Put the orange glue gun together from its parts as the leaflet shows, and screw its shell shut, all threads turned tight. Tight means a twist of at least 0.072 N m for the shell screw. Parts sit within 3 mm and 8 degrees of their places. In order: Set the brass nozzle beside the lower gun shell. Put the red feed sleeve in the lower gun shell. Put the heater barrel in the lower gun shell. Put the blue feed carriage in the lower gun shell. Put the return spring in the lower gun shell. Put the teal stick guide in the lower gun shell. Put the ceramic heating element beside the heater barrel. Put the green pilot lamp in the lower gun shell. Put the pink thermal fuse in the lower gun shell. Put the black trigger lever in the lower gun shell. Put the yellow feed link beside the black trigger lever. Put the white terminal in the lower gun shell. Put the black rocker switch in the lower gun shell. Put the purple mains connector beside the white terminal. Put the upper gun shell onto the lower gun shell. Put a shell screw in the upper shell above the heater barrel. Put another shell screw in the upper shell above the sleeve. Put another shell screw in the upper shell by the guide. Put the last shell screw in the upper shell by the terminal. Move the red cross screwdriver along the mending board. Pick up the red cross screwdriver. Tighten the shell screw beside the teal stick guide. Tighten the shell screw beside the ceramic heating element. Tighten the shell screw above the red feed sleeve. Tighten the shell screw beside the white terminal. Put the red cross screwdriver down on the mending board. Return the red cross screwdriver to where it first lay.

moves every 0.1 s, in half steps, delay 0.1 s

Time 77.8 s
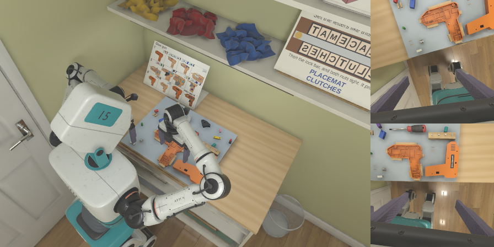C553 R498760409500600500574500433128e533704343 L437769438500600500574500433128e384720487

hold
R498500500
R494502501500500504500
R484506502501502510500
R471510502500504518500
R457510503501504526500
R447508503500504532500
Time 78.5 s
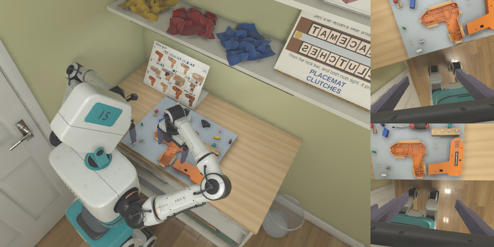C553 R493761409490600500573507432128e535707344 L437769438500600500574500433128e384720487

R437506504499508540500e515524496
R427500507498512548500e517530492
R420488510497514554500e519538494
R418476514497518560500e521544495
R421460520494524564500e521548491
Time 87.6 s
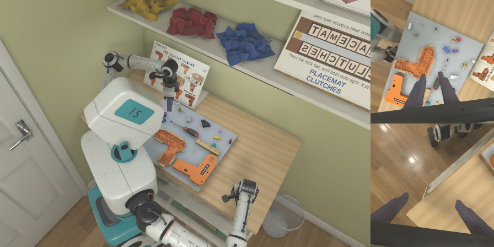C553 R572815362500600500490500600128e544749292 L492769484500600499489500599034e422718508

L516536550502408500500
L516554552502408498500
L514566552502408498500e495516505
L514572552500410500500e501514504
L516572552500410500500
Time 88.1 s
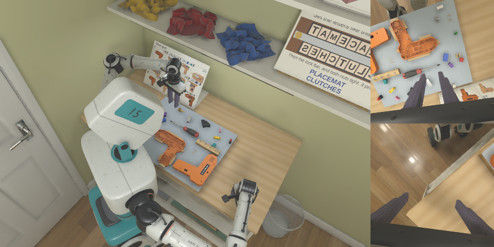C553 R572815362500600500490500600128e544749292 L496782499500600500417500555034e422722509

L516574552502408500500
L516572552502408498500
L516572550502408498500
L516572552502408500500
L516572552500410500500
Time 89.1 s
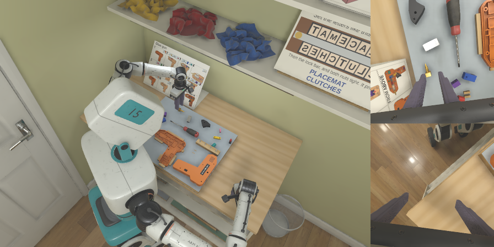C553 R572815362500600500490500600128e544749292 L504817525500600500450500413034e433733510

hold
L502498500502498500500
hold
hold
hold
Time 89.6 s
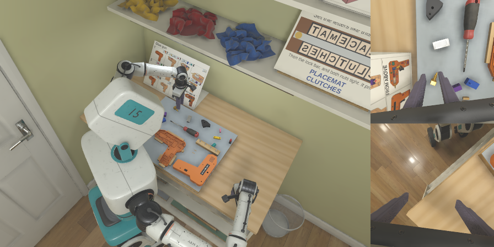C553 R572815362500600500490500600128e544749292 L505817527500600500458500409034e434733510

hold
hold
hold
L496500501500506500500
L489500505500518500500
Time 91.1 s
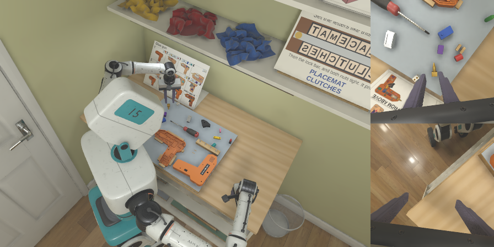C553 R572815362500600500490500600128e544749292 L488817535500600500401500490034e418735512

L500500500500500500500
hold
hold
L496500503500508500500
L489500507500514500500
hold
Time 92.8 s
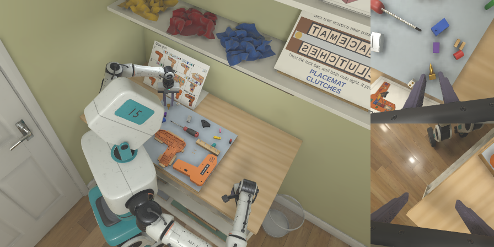C553 R572815362500600500490500600128e544749292 L487825536500600500400500497034e418738513

L500500500500500500479
hold
hold
hold
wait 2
L500490500
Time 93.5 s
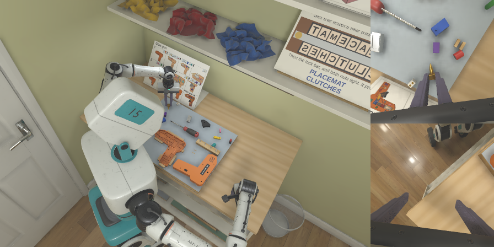C553 R572815362500600500490500600128e544749292 L487825536500600500400500497017e418738513

L498478498500502500500
L498462488500514500500
L493452475500530500500
L489462456500554500500
L486480438500572502500
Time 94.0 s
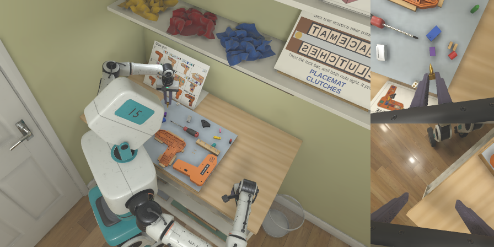C553 R572815362500600500490500600128e544749292 L485816530501600500402500520017e413736512

L483492429500582502500e474492497
L483498427498586500500
L483500427498586500500
L483500427498586502500
L481500427498586502500
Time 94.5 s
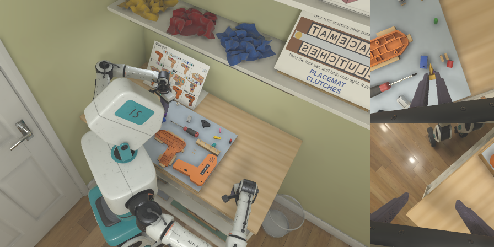C553 R572815362500600500490500600128e544749292 L481815511500600501446499584017e406736512

L481500427498586500500
L483500427498586500500e492498499
L483500427498586502500e500496500
L483500427500586502500e504498500
L482502431500580500500e502500500
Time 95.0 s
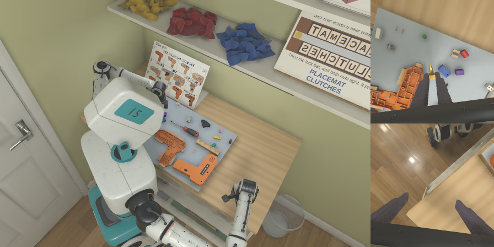C553 R572815362500600500490500600128e544749292 L476815491500600501525499597017e405736512

L488504448498562500500e504496500
L492508465498542500500
L496514481498522500500
L499518492
L500512500
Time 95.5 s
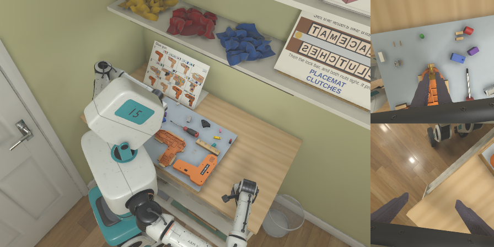C553 R572815362500600500490500600128e544749292 L474818482500600500557500582017e406736512

hold
hold
hold
L498510500
L498518500
L498520500
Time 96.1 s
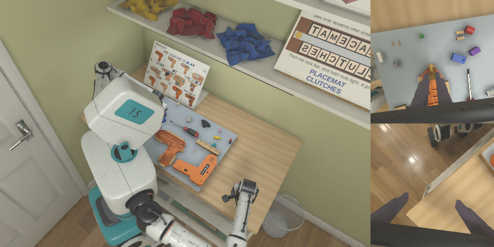C553 R572815362500600500490500600128e544749292 L473820482500600500556500583017e406737512

L500516502
L500512500
L500510500
L500510500
L500508500
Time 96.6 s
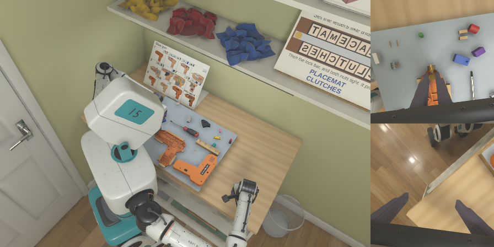C553 R572815362500600500490500600128e544749292 L473824482500600500556500583017e406738512

L500506500
L500502500
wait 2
L500502500500500502510
L500502500500500502506
hold
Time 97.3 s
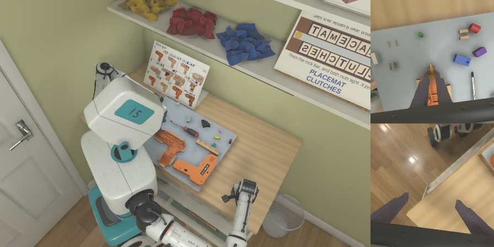C553 R572815362500600500490500600128e544749292 L473824482500600500556500583017e407738512

hold
hold
hold
L500494500
L500482500
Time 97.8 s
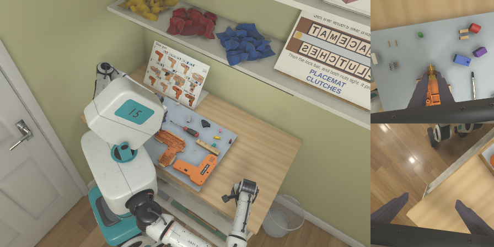C553 R572815362500600500490500600128e544749292 L473824482499600500556500583023e407738512

L499470508500504498500
L498462520500508498500
L492470545500516500515
L488486581500526502500
L485496607500536502500
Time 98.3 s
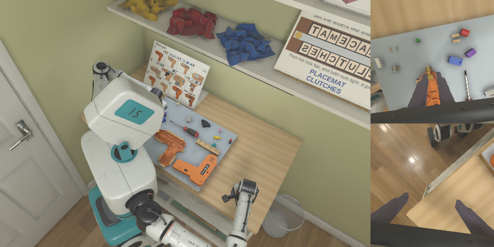C553 R572815362500600500490500600128e544749292 L472817490500600500564500577023e400738511

L483500619502540500500
L483502617502540500500e477500493
L484502609502538500500
L489498585502530500500
L492500551502518500500
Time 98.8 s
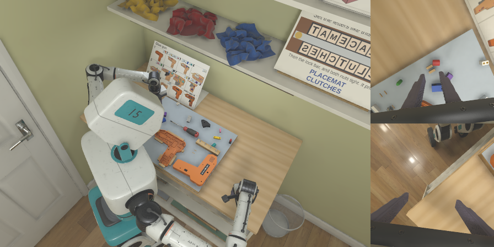C553 R572815362500600500490500600128e544749292 L468817520500600499586500550038e394740510

L495500524502510500500
L499500508
hold
hold
L500508502
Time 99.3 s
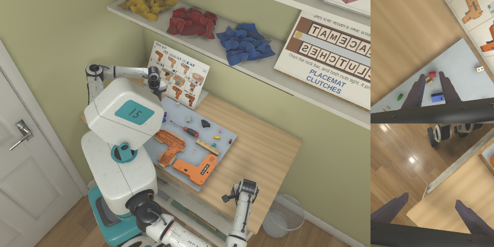C553 R572815362500600500490500600128e544749292 L467817525500600500590500544038e394740510

L500518502
L500534502
L500542502
L498538500
L500524498
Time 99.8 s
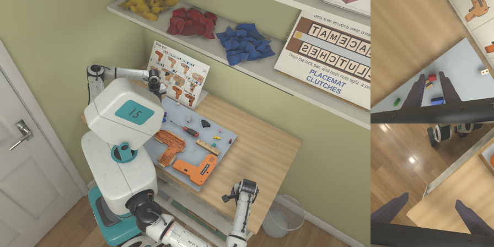C553 R572815362500600500490500600128e544749292 L467824525500600500590500545038e396741510

L500510500
L500504500
hold
L500500500500500500479
hold
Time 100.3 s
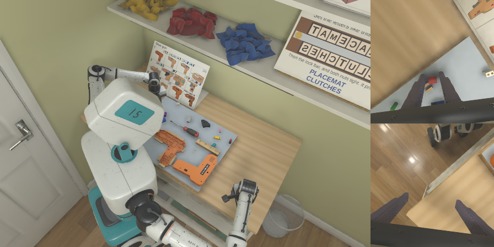C553 R572815362500600500490500600128e544749292 L467827525500600500590500545038e396742510

hold
hold
hold
hold
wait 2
L500490500
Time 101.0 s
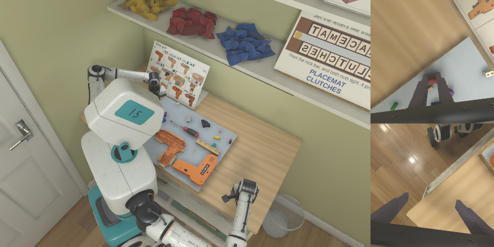C553 R572815362500600500490500600128e544749292 L467827525500600500590500545021e396741510

L500476498
L503460492500504500500
L508450483500510500500
L520462456500526500500
L531484427500544502500
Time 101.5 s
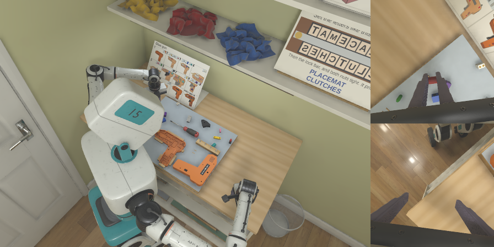C553 R572815362500600500490500600128e544749292 L469817520501600501593499536021e395740510

L542496406500556502500e539480509
L547500395498562500500e555478509
L550500391498566500500e565478508
L548500391498566500500e574482505
L548500393498564500500e578480502
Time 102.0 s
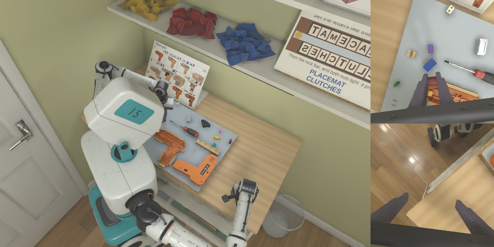C553 R572815362500600500490500600128e544749292 L482817492500600501598501478021e411735512

L545502399498560500500
L536504420498546500500
L523506446498530500500
L511514473498516498500
L505518491
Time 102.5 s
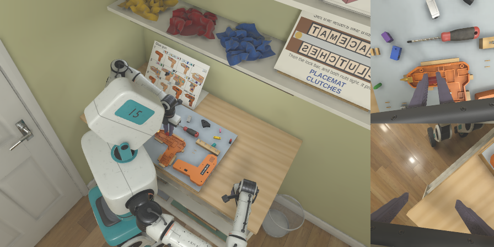C553 R572815362500600500490500600128e544749292 L490818474500600501583500444021e427733511

L500512500
hold
hold
hold
L500510500
L500518500
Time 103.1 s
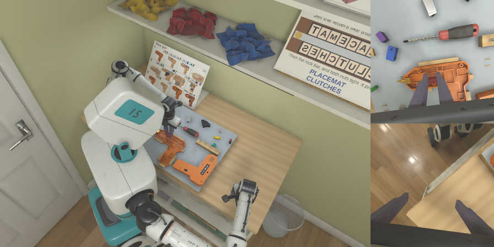C553 R572815362500600500490500600128e544749292 L490820474501600500583500444021e427734511

L500520500
L500516500
L500514500
L500510500
L500510500
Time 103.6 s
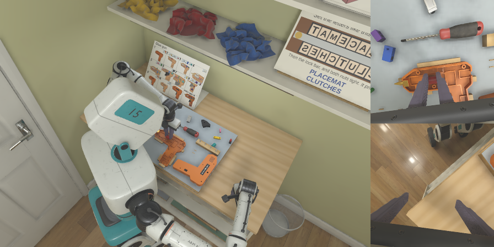C553 R572815362500600500490500600128e544749292 L490825474500600500583500444021e428735511

L500508500
L502506500
hold
L500502500
hold
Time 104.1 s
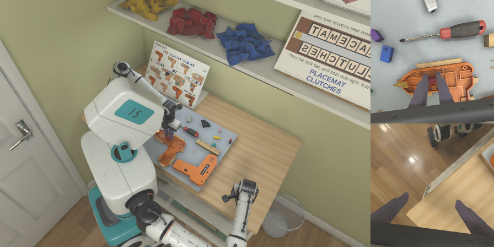C553 R572815362500600500490500600128e544749292 L490826474500600500583500444021e429736511

L500502500500500500510
L500502500500500502506
hold
L500502500500500500500
L500500500
L500492500
L500480500
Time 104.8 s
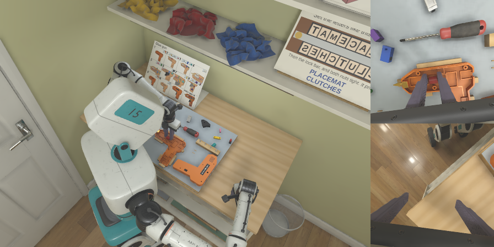C553 R572815362500600500490500600128e544749292 L490826474500600500583500444027e429736511

L504462502
L507454509500498500500e494476497
L523466529500494500500
L542484550500490500511
L560496568500484500500
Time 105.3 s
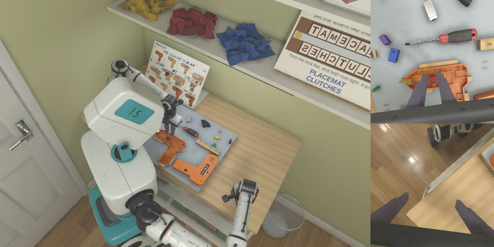C553 R572815362500600500490500600128e544749292 L493817478500600500584500446027e429732511

L570500581500482500500
L574500588500480500500
L575500590500480500500e552502486
L568500583502482498500
L558500570502486498500
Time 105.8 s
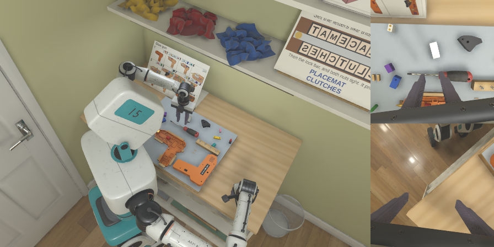C553 R572815362500600500490500600128e544749292 L513817500499600499592500462038e441734508

L539500545502490498500
L521500525
L507502509502498498500
hold
L500500500
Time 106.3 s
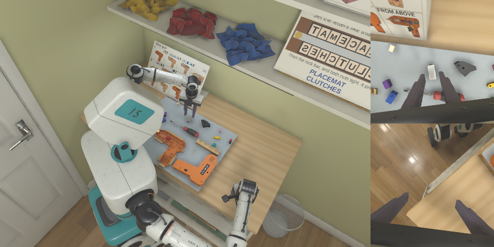C553 R572815362500600500490500600128e544749292 L520817509500600500595500468038e446735506

hold
L500500500
L500508502
L500518504
L500532504
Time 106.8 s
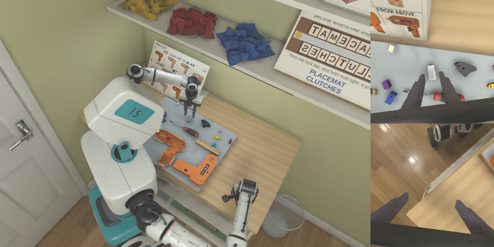C553 R572815362500600500490500600128e544749292 L520819509500600500595500468038e446736506

L500540500
L500534500
L500520500
L500510500
hold
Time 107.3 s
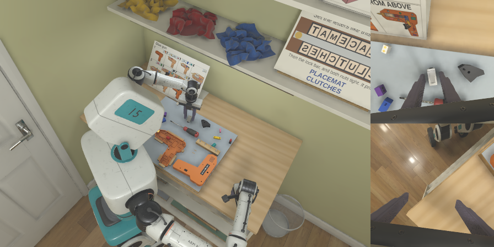C553 R572815362500600500490500600128e544749292 L520826509500600500595500468038e447739506

hold
L500500500500500500479
hold
hold
hold
hold
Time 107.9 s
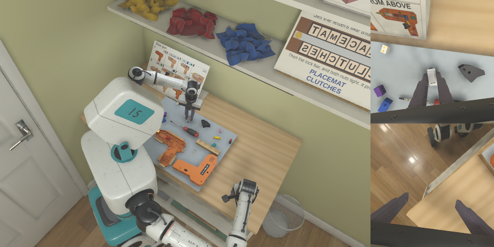C553 R572815362500600500490500600128e544749292 L520826509500600500595500468021e447739506

hold
L500500500500500500496
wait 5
L500488500
L496476498500498500500
L484458486500484500500
L465450471500466502500
L441462452500444500500e442466515
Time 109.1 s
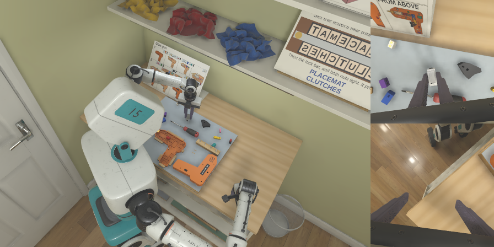C553 R572815362500600500490500600128e544749292 L516818506500600501598500480021e442735507

L418484433498424500500e432470516
L407496424498412502500e426484515
L405500422498408502500e430494511
L405500424498408502500e435496508
L410500428498414502500
